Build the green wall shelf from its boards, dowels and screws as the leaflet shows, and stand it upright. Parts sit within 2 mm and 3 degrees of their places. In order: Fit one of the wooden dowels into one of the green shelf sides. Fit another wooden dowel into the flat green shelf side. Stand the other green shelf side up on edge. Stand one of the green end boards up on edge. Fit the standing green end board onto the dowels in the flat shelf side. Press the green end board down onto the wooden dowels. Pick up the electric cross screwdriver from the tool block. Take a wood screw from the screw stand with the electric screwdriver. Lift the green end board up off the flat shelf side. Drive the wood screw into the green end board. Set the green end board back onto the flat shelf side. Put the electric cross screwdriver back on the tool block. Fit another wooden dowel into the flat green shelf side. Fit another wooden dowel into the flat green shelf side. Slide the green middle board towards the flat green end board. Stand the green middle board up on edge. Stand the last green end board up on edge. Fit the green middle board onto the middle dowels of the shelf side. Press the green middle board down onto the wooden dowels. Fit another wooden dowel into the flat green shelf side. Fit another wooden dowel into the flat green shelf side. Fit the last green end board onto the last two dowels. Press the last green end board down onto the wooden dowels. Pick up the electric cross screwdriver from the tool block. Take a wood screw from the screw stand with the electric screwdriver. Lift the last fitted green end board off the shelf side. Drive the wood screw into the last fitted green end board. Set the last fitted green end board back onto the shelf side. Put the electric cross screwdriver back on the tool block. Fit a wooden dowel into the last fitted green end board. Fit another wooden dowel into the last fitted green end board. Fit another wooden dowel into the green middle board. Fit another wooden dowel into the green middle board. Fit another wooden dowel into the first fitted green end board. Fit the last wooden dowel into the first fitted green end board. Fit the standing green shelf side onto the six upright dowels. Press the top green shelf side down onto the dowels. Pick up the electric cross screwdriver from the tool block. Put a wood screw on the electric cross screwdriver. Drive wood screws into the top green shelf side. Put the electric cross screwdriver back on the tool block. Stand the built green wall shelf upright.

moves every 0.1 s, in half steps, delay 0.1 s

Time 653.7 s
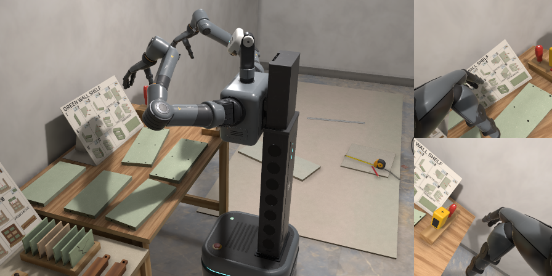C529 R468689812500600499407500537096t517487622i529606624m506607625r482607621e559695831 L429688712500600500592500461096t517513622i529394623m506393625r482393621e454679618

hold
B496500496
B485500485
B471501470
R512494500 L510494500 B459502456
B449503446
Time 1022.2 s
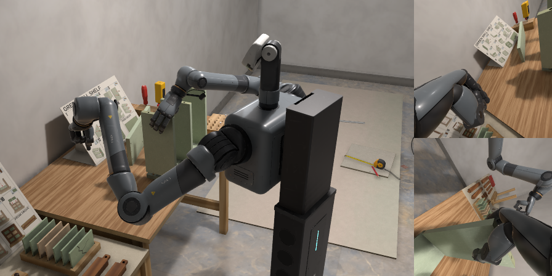C529 R455706646458589517463500407044t517516624i526577625m506577625r485577621e562684691 L394696592500600500555500417000t523457581i523453624m506456575r487460567e445705514

hold
R502496499
R509480497
R519460493
R527442488
R533430486
R530438489
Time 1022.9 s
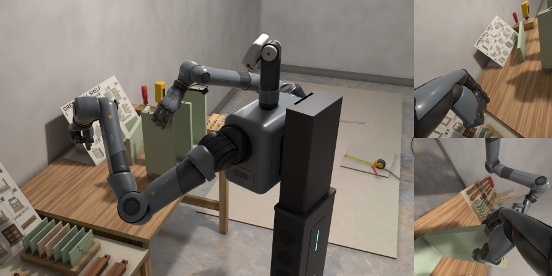C529 R460696644458589517463500407044t517516624i526577625m506577625r485577621e564679692 L394696592500600500555500417000t523457581i523453624m506456575r487460567e445705514

R521454492
R511474496
hold
hold
hold
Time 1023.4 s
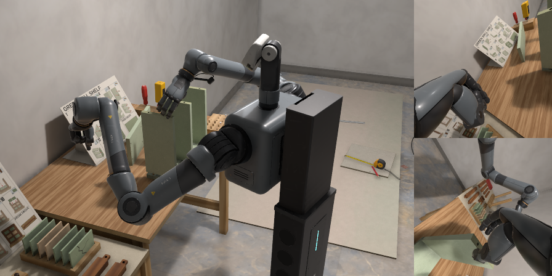C529 R464688643458589517463500407044t517516624i526577625m506577625r485577621e565677692 L394696592500600500555500417000t523457581i523453624m506456575r487460567e445705514

hold
hold
R498502501
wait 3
Rt504503501i500504500m500501500
Rt529517498i502522498m500511502r500505501
Rt549538486i504541490m500535501r498519501
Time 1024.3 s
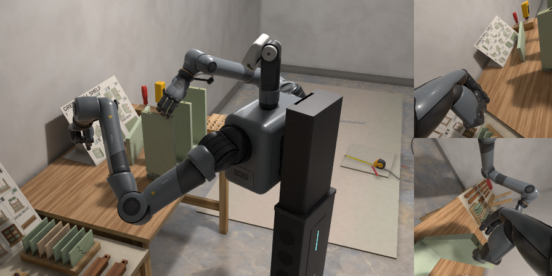C529 R463688643458589517463500407044t519517624i526579625m506578625r485577621e565677692 L394696592500600500555500417000t523457581i523453624m506456575r487460567e445705514

Rt549558469i506554478m500556491r496540495
Rt522566456i505541477m500555482r495555481
Rt495553462m500536481
Ri501508492
Rt494507496i500499502m500504497
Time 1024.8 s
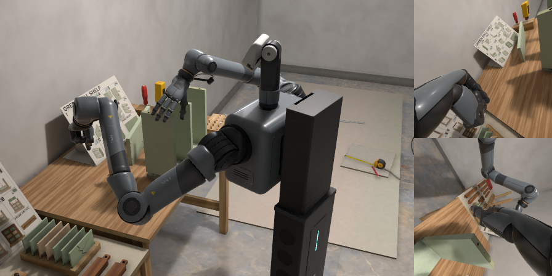C529 R463688643458589517463500407029t568595578i533637601m506644610r479636606e565677692 L394696592500600500555500417000t523457581i523453624m506456575r487460567e445705514

Rt496494506i497478518m500480512r501492506
Rt492479512i494446528m500433514r504457517
Rt480467511i492423521m500405483r508415498
Rt468457502i494434507m500422456r507415462
Rt471464495m500462454r504446452
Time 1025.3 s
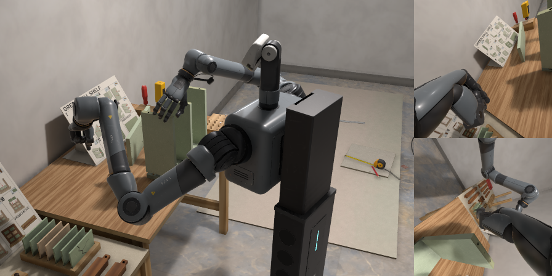C529 R463688643458589517463500407000t551576588i526577629m506563612r485573616e565677692 L394696592500600500555500417000t523457581i523453624m506456575r487460567e445705514

Rt479477493r501483466
Rt490491495i500498499m500499492
Rt490494494r500499494
R500496500497502499500t491496496i501510504r500501495 L506498511502500499500
R500492500492508496500t491496494 L518494527504504499500
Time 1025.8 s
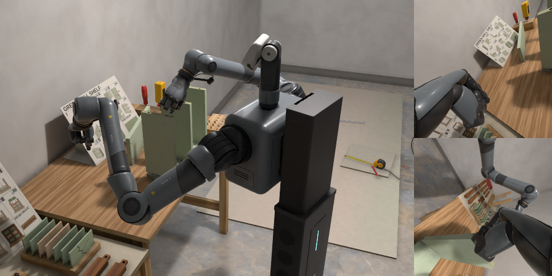C529 R463688643459590517463500407000t534547587i523538620m506544575r487539569e565677692 L394696592500600500555500417000t523457581i523453624m506456575r487460567e445705515

R499486503486514492500t492495496i501513505 L530490549508508497500
R499482503479518490500t492495494 L541488566510510498500
R499478503477520489500t492494496 L550486578512510498500
R497478503474522488500t493495495i501516506 L554484585514512497500
R497476503474524486500t493495495 L556482588516512496500
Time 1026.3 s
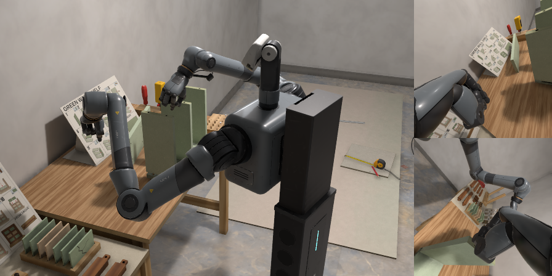C529 R463684643468594507449489415000t534545586i523535618m506544575r487540567e564676692 L405693608503600508549506413000t523457581i523453624m506456575r487460567e443706524

R499476503474524486500t494494496e505490502 L556484588516512496500
R498480505474524486500i501518507 L556484588516514496500
R496488506474524486500t495494496 L556484588514514497500
R495498508472524487500t495494495 L556482588514512497500
R493512509472524487500 L556484590516512496500
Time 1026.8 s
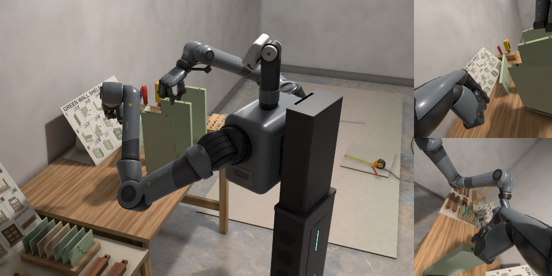C529 R463679644480597488429477433000t535543585i523535618m506544575r487540567e565675693 L421688632508598520538516409000t523457581i523453624m506456575r487460567e442707538

R495520508474522488500 L555486586516512496500
R495522508477522489500t495496496 L550486580514512497500
R496516506479518490500t495495495 L544486567512512498500
R498514505484514491500 L534490552510508498500
R499508503492510495500 L520494531506504500500
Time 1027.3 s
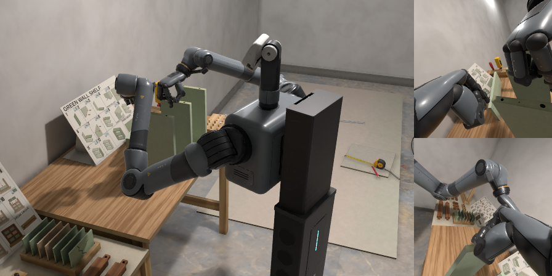C529 R461684645486594470416473454000t535543585i522535618m506544575r487540567e568679692 L435684653514594530528525407000t523457581i523453624m506456575r487460567e443706551

L509498514
L501498502502500499500
hold
R500500500t495496496 L499500498
Rt495495495
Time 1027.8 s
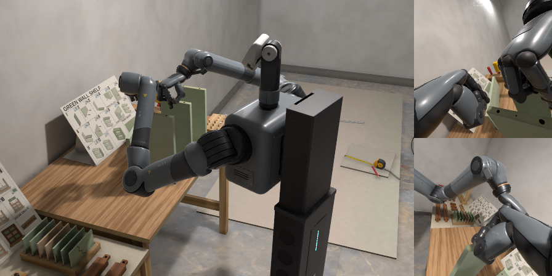C529 R461684645486594468414473457000t535543585i522535618m506544575r487540567e569679693 L437683656514594532528527408000t523457581i523453624m506456575r487460567e443706552

R500502500 L501502497
R500516500498498501500 L506512494503502501500
R502530499496498501500t495496496 L510522488503504501500
R502532499t495495495 L507526491
R500526500 L503526497
